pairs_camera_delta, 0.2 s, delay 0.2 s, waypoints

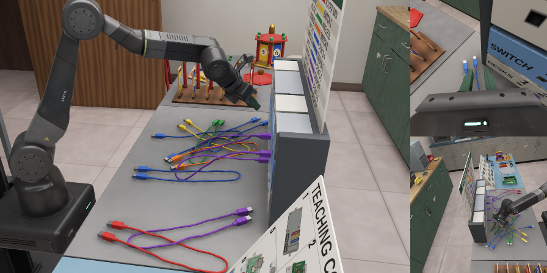R 156 -105 1209, 57 45 68, 55 40 -73, 25. Base. Camera 591, 0 -88 -48

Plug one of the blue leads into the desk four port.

position x=+25 y=+29 z=+55 rotation rx=+0.6 ry=-1.6 rz=-1.2 | base forward=+0 left=+0 turn_left=+0.0
